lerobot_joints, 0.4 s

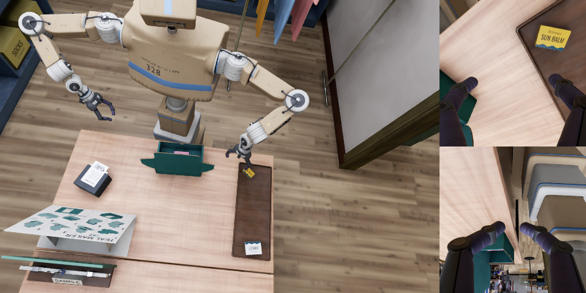R joints 83 76 -110 129 -47 2 -43, 242 -267 141, 0 50 -87, -100 0 0, 19, tips 0 -18 146, 0 17 147. L joints 97 77 -122 122 -62 -14 22, 273 422 115, 9 -4 -100, 33 94 -1, 98, tips 0 58 146, 0 -57 147. Torso joints 639. Base. Camera 797 316 1303, -44 0 -90, -26 96 13
{"right_j1.pos": 83.3, "right_j2.pos": 76.3, "right_j3.pos": -110.3, "right_j4.pos": 129.5, "right_j5.pos": -47.0, "right_j6.pos": 1.8, "right_j7.pos": -43.3, "right_grip.pos": 15, "right_thumb_x.pos": 0.0, "right_thumb_y.pos": -18.4, "right_thumb_z.pos": 146.1, "right_index_x.pos": 0.0, "right_index_y.pos": 17.4, "right_index_z.pos": 146.8, "left_j1.pos": 97.3, "left_j2.pos": 77.3, "left_j3.pos": -122.1, "left_j4.pos": 122.2, "left_j5.pos": -61.9, "left_j6.pos": -13.6, "left_j7.pos": 21.6, "left_grip.pos": 77, "left_thumb_x.pos": 0.0, "left_thumb_y.pos": 57.6, "left_thumb_z.pos": 146.1, "left_index_x.pos": 0.0, "left_index_y.pos": -56.6, "left_index_z.pos": 146.6, "t1.pos": 639.3, "forward.pos": 0.0, "left.pos": 0.0, "turn_left.pos": 0.0}

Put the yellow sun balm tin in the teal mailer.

{"right_j1.pos": 83.3, "right_j2.pos": 76.2, "right_j3.pos": -110.3, "right_j4.pos": 129.3, "right_j5.pos": -47.0, "right_j6.pos": 1.8, "right_j7.pos": -43.2, "right_grip.pos": 15, "right_thumb_x.pos": 0.0, "right_thumb_y.pos": -18.0, "right_thumb_z.pos": 145.3, "right_index_x.pos": 0.0, "right_index_y.pos": 17.8, "right_index_z.pos": 146.9, "left_j1.pos": 95.8, "left_j2.pos": 88.3, "left_j3.pos": -121.1, "left_j4.pos": 107.1, "left_j5.pos": -59.4, "left_j6.pos": -5.7, "left_j7.pos": -13.1, "left_grip.pos": 78, "left_thumb_x.pos": 0.0, "left_thumb_y.pos": 57.4, "left_thumb_z.pos": 146.1, "left_index_x.pos": 0.0, "left_index_y.pos": -57.0, "left_index_z.pos": 146.5, "t1.pos": 639.3, "forward.pos": 0.0, "left.pos": -0.1, "turn_left.pos": 0.0}
